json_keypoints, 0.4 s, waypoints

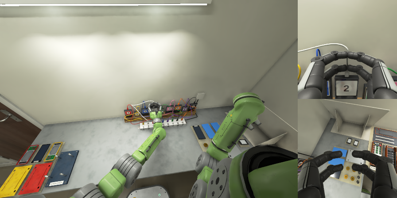R 356 -590 325, 16 -62 -77, -97 -26 1, 20, tips 18 -18 130, 18 18 130, -18 18 130, -18 -18 130. L 674 -142 196, 99 -4 14, -4 -100 1, 0, tips 18 6 131, 18 -6 131, -18 -7 131, -18 8 131. Base. Camera 114 -15 802, 71 -11 -69, -15 -99 0
{"right": {"points": [336.8, -515.3, 416.6, 375.5, -584.9, 324.6, 336.6, -595.2, 324.9], "thumb": [18.4, -18.2, 130.5], "index": [18.4, 18.0, 130.2], "middle": [-18.4, 18.0, 130.1], "ring": [-18.4, -17.9, 130.4]}, "left": {"points": [555.2, -138.1, 178.9, 673.5, -152.3, 196.0, 674.3, -132.3, 195.9], "thumb": [18.1, 6.1, 130.7], "index": [18.4, -5.8, 130.8], "middle": [-18.4, -7.4, 131.4], "ring": [-18.4, 7.5, 131.4]}, "base": [0.0, 0.0, 0.000]}

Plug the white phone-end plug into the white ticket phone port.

{"right": {"points": [337.3, -515.0, 416.3, 376.2, -584.7, 324.4, 336.8, -595.1, 324.7], "index": [18.4, 18.0, 130.3], "middle": [-18.4, 17.8, 130.2], "ring": [-18.4, -17.9, 130.5]}, "left": {"points": [555.0, -137.3, 176.8, 673.0, -162.1, 193.5, 674.5, -121.2, 193.3], "thumb": [19.0, 19.1, 130.9], "index": [18.4, -19.4, 130.8], "middle": [-18.4, -18.8, 130.3], "ring": [-18.4, 19.2, 130.3]}, "base": [0.0, -0.1, 0.000]}
